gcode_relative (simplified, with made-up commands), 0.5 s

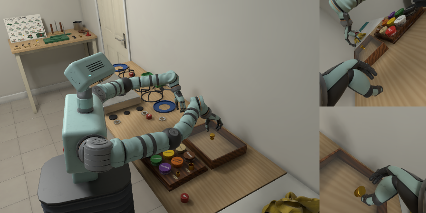R 649 73 118, 0 0 -100, 100 0 0, 39, tips 13 13 105, 20 65 105, 5 65 105. L 559 359 89, 0 0 -100, -34 94 0, 27, tips 13 -19 105, 20 -59 105, 5 -59 105. Base. Camera 117 -1016 969, 19 84 -51, 97 -25 -4

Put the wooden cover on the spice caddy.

T1 G91 G1 X0.6 Y0.6 Z-34.9 A0.0 B0.0 C0.0 S39.5
T2 G91 G1 X0.0 Y0.0 Z0.0 A0.0 B0.0 C0.0 S27.1
